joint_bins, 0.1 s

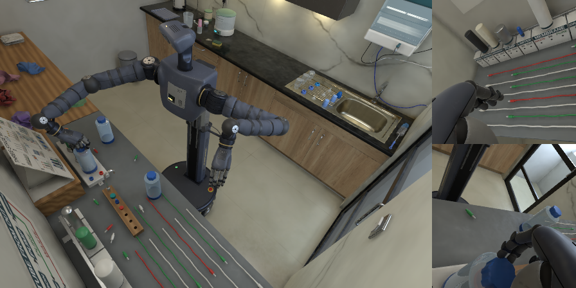R joints 80 34 -80 49 115 -104 -114, 575 -268 1070, 0 0 -100, -67 75 0, 45, tips 15 16 124, 24 77 126, 6 76 126, -10 41 66, -22 39 60. L joints 107 107 -85 137 74 -83 49, 359 429 1211, 0 0 -100, -94 -34 0, 96, tips 15 12 123, 21 -106 124, 4 -106 125, -13 -107 122, -28 -104 102. Torso joints 828. Base. Camera 915 702 2079, -60 -31 -74, -56 82 11

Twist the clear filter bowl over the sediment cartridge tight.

127 130 130 131 129 132 135 74 128 129 128 128 127 128 128 129 128 128 128 128 128 128 128 128 128 128 128 128 128 128 255 128 128 128 128 128 128 128 128 128 128 128 128 128 128 128 128 128 128 128
